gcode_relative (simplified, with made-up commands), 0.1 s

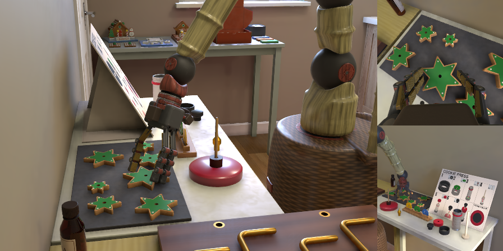R 588 215 31, 34 35 -87, 62 -78 -7, 95. Camera 563 1211 512, -8 -94 -34, -100 8 0

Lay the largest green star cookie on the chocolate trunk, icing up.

G91 G1 X0.0 Y0.0 Z0.0 A0.0 B0.0 C0.0 S74.8
